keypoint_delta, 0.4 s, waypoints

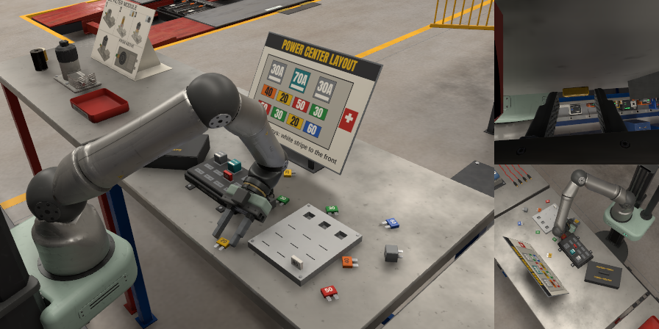R -90 750 851, -54 50 -68, 78 0 -62, 41. Base. Camera 767, -3 54 84, 100 5 0

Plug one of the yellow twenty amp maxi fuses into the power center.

R499503498530500476468501526
